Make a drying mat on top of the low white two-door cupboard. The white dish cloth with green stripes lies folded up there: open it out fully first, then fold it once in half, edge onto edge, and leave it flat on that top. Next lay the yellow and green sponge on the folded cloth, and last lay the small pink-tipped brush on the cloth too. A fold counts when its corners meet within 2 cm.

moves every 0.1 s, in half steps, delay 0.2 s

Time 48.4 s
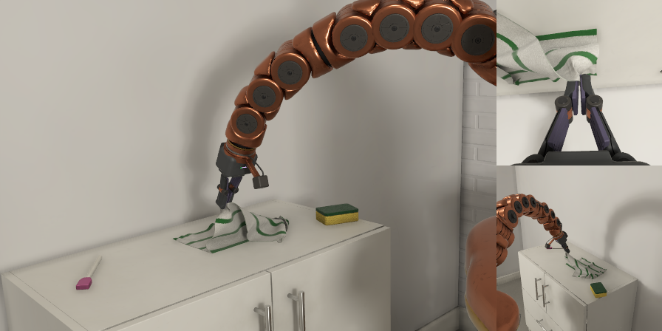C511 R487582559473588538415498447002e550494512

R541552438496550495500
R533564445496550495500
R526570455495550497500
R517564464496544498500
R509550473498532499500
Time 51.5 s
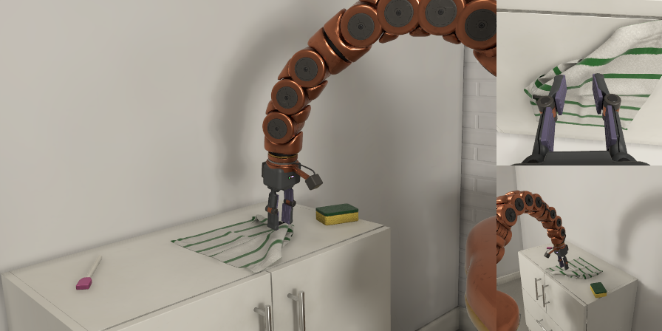C511 R516594563494599514435506424033e557490532

R529498549488452492500
R528500542488458492500
R520500531492468494500
R512500520496480495500
R507500508
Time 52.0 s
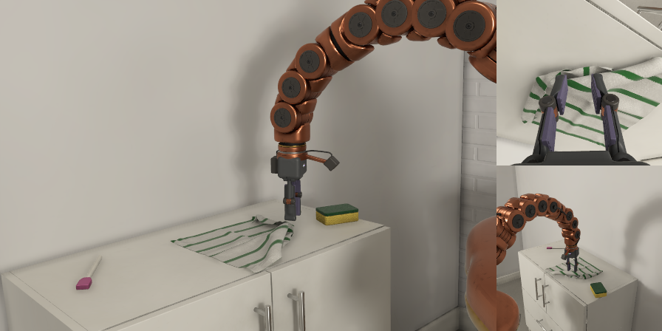C511 R523593575499600501471500404031e562492548

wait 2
R500500500500500500500
hold
R499502497500500500497
R494516481500506500500
R489532465500512500496
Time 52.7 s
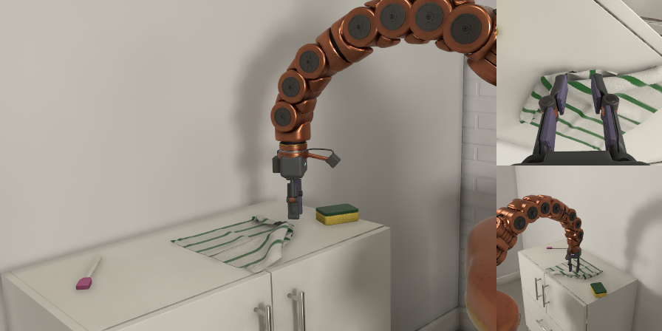C511 R524593576500600500474500403031e562492550

R486542457500514500500
R485542459500514500500
R485536472500510500500
R488530489500506500500
R489526499
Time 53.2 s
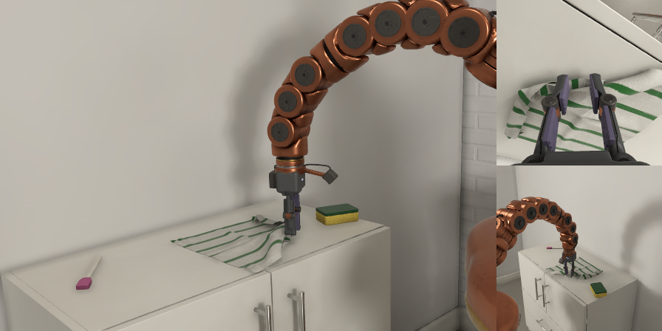C511 R521603567500600500464500407026e557498544

R492524503
hold
R500508500
R500508500500500500490
R503508499500500500490
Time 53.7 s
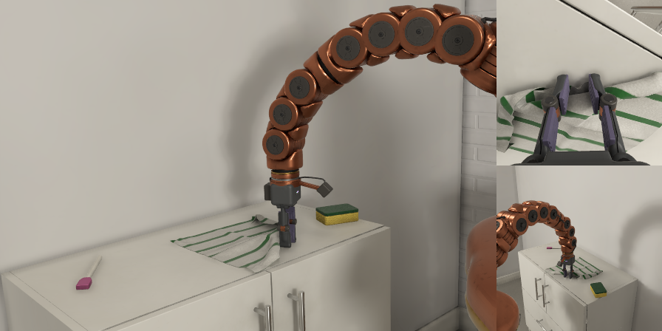C511 R519607567500600500463500407026e555502545

R503508499501500498490
R503508499501500498490
R502508501501500498492
R504508502501500498494
hold
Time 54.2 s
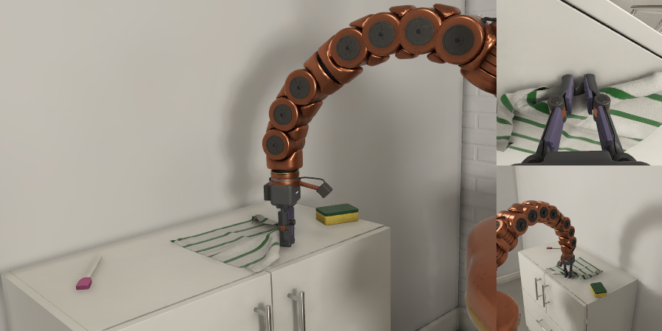C511 R518607567499600500463500407007e555502545

hold
R504508500498500499495
hold
hold
hold
